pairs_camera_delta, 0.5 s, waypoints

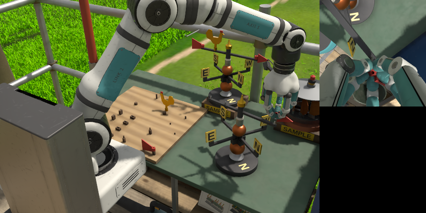R 367 19 1088, 5 84 54, 74 34 -59, 9, tips 0 -12 146, 11 -3 146, 7 10 146, -8 11 146, -12 -4 146. Base. Camera 901, -5 -84 -54

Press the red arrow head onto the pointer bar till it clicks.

position x=+1 y=+7 z=+3 rotation rx=+0.1 ry=+2.0 rz=+1.4 grip=-9 thumb thumb_x=+1 thumb_y=+9 thumb_z=-5 index index_x=-16 index_y=+6 index_z=-10 middle middle_x=-11 middle_y=-13 middle_z=-10 ring ring_x=+9 ring_y=-8 ring_z=-7 little little_x=+15 little_y=+2 little_z=-9 | base forward=+0 left=+0 turn_left=+0.0
